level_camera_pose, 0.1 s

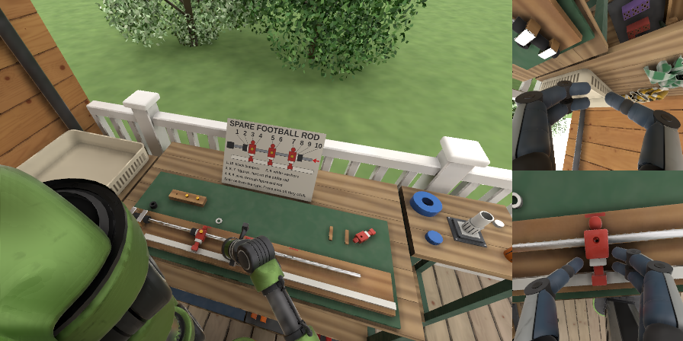R -48 780 335, 9 94 33, 96 0 -27, 41, tips 0 -30 145, 12 29 146, -12 28 146. L -548 653 353, -42 77 48, -75 0 -66, 18, tips 0 18 129, 12 -17 131, -12 -17 131. Base. Head 29 47. Camera 837, 0 73 68, 100 0 0
R488695334509594533596500473041t500500500i500500500m500500500 L363663338458577548425500434018t500500500i500500500m500500500 B500500500 E500500

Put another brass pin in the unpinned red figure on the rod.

R488694333509594533596500473041 L363663338458577548425500434019m500501500
